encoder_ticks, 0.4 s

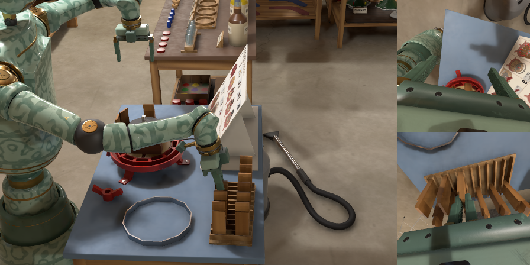R joints 79 32 -63 49 92 -97 -129, 668 -356 923, 21 -3 -98, 15 99 0, 8. L joints 98 57 -78 122 -127 125 105, 407 243 1056, 0 0 -100, 99 -11 0, 110. Torso joints 322. Base. Camera 602 -1648 1915, 1 85 -53, 100 -4 -4
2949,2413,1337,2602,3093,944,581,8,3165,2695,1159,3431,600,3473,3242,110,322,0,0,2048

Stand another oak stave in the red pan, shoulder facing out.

2975,2477,1334,2792,3173,809,792,0,3165,2695,1160,3432,600,3473,3242,110,322,0,0,2048
